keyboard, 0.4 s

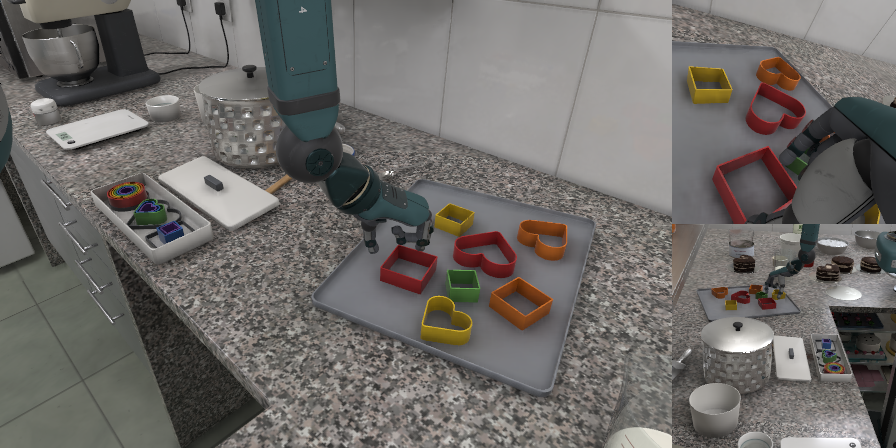R 79 427 575, 1 96 28, 100 -2 2, 35, tips 15 13 124, 15 81 126, 7 43 74. Base. Camera 498, -2 56 83, 100 3 0

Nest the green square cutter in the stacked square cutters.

> d74 f9 s23 k3 e2 j1
